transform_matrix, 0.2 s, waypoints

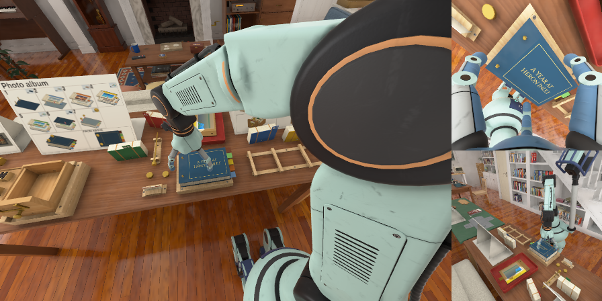R 360 260 949, -2 -1 -100, 30 -96 0, 133, tips 0 -78 147, 64 37 147, -62 36 147. Base. Head -10 55. Camera 49 197 1421, 57 -10 -82, -17 -98 0
matrix: 0.955 0.297 -0.022 0.360 0.296 -0.955 -0.008 0.260 -0.024 0.001 -1.000 0.949; gripper: 0.133; thumb: 0.000 -0.078 0.147; index: 0.064 0.037 0.147; middle: -0.062 0.036 0.147
base: 0.000 0.000 0.000
head: -0.175 0.959

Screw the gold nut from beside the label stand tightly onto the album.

matrix: 0.775 0.632 -0.017 0.361 0.632 -0.775 -0.006 0.274 -0.017 -0.006 -1.000 0.950; gripper: 0.117; thumb: 0.000 -0.070 0.147; index: 0.054 0.031 0.147; middle: -0.053 0.031 0.147
